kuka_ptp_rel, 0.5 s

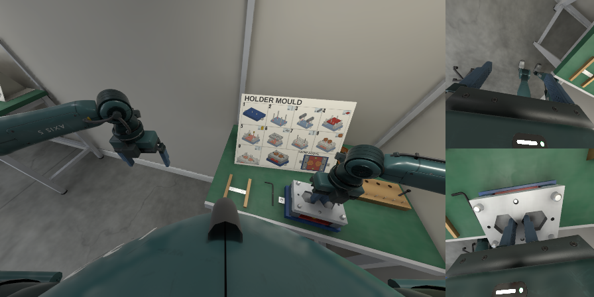R joints 79 79 -103 128 72 -72 63, 317 -313 77, 0 1 -100, -18 -98 -1, 18. L joints 80 60 -85 117 -96 89 -123, 400 247 161, 0 0 -100, 0 -100 0, 110. Torso joints 427. Base. Camera 109 1 554, 67 1 -74, 1 -100 0

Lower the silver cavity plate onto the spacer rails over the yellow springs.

R: PTP_REL {A1 -0.97, A2 -0.32, A3 -0.46, A4 -0.71, A5 -0.70, A6 1.21, A7 -0.11}
R: GRIP(27.8)
L: PTP_REL {A1 0.01, A2 -0.12, A3 -0.01, A4 -0.11, A5 0.01, A6 0.05, A7 0.01}
